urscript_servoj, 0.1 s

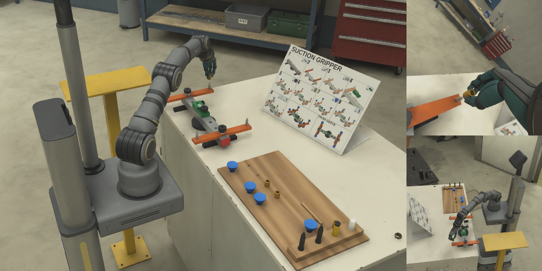R joints -42 54 4 43 -10 47 13, 530 449 1030, -1 0 -100, 81 58 -1, 11, tips 13 28 104, 20 52 106, 6 52 105. Torso joints 576. Base. Camera -215 -1050 1885, 35 74 -57, 90 -43 1
servoj([-0.7378, 0.9462, 0.0636, 0.7459, -0.1814, 0.8219, 0.2214])
rq_move(219)
set_thumb([0.013, 0.028, 0.104])
set_index([0.020, 0.052, 0.106])
set_middle([0.006, 0.052, 0.105])
set_torso([0.576])
set_base([0.000, 0.000, 0.0000])

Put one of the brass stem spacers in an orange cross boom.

servoj([-0.7365, 0.9468, 0.0647, 0.7472, -0.1798, 0.8151, 0.2191])
rq_move(255)
set_thumb([0.014, 0.037, 0.102])
set_index([0.019, 0.046, 0.104])
set_middle([0.005, 0.049, 0.104])
set_base([0.000, 0.000, 0.0002])
